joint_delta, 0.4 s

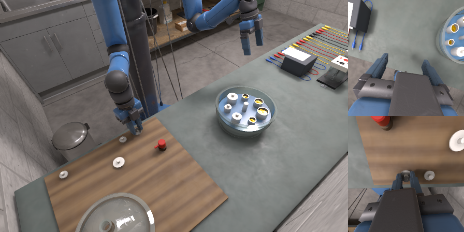R joints 33 -8 117 5 -101 -31, 370 -379 34, 16 0 -99, -1 -100 0, 24. L joints -1 8 126 -1 -111 1, 508 209 184, 39 0 -92, 0 -100 0, 94. Torso joints 747. Base. Camera 850 -601 663, -49 44 -75, 71 70 -5

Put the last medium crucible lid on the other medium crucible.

R500499500500502499483 B500500500
